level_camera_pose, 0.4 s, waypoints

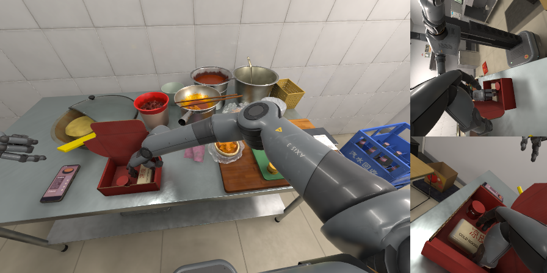R -265 594 354, 0 100 0, -99 -1 -11, 67, tips 17 5 124, 27 89 125, 6 89 125, -13 40 66. L -539 380 314, 40 76 51, -79 1 61, 47, tips 16 -3 123, 27 -89 125, 6 -44 75, -13 -40 66. Base. Head -8 46. Camera 625, 0 72 69, 100 0 0
R434649339500600500401499489067t500500500i500500500m500500500r500500500 L365595328540576551421501561047t500500500i500500500m500500500r500500500 B500500500 E500500

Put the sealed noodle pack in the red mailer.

R434631339499600500401499489069t501498499i500501500 Lt500501500
